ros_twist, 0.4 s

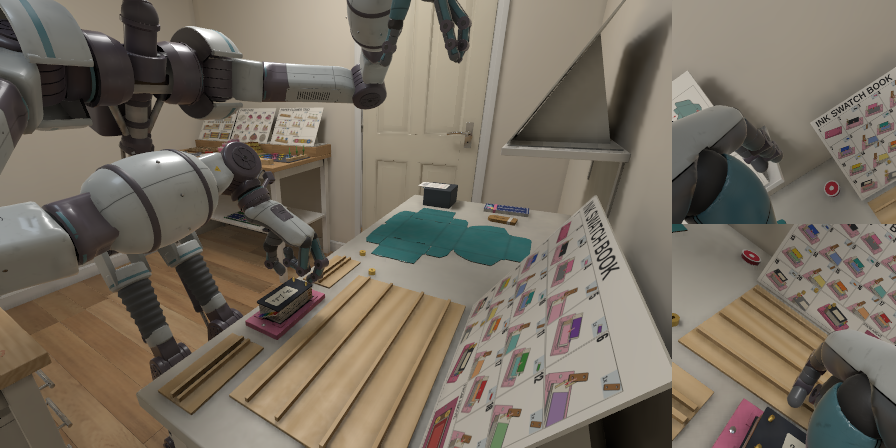R 508 -7 69, -2 0 -100, 100 7 -2, 35, tips 22 20 140, 23 96 142, 9 55 82. L 660 240 496, 0 0 -100, -100 0 0, 119, tips 22 14 152, 30 -130 154, 6 -130 154. Base. Camera 906 -455 412, -51 78 -36, 84 54 -2

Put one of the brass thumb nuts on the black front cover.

right_twist: {linear: {x: 0.003, y: 0.008, z: 0.013}, angular: {x: 0.01, y: 0.00, z: 0.14}}
right_gripper: {position: 0.035}
right_thumb: {thumb_x: 0.000, thumb_y: 0.000, thumb_z: 0.000}
right_index: {index_x: 0.000, index_y: 0.000, index_z: 0.000}
right_middle: {middle_x: 0.000, middle_y: -0.003, middle_z: 0.018}
left_twist: {linear: {x: 0.000, y: 0.000, z: 0.000}, angular: {x: 0.00, y: 0.00, z: 0.00}}
left_gripper: {position: 0.119}
left_thumb: {thumb_x: 0.000, thumb_y: 0.000, thumb_z: 0.000}
left_index: {index_x: 0.000, index_y: 0.000, index_z: 0.000}
left_middle: {middle_x: 0.000, middle_y: 0.000, middle_z: 0.000}
cmd_vel: {linear: {x: 0.000, y: 0.000}, angular: {z: 0.000}}
